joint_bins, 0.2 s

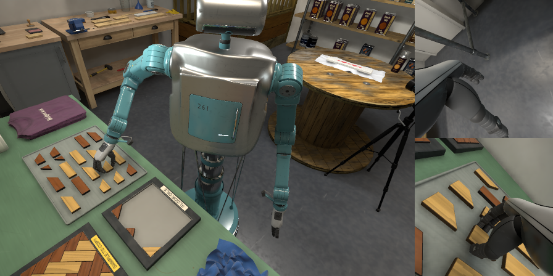R joints -49 41 13 114 4 -39 60, 219 -471 820, 0 0 -100, 87 -50 0, 33, tips 15 21 125, 24 69 126, 7 69 126. L joints -15 14 0 55 1 -20 -1, 152 391 575, -34 24 -91, -94 -1 34, 96, tips 15 12 123, 21 -106 124, 4 -106 125. Torso joints 414. Base. Camera 835 100 1680, -74 -12 -66, -22 97 7

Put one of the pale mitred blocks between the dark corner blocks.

126 129 130 132 130 126 128 47 128 132 128 128 127 128 127 127 128 128 128 128 128 128 128 128 255 128 128 128 128 128 128 128 128 128 128 128 128 128
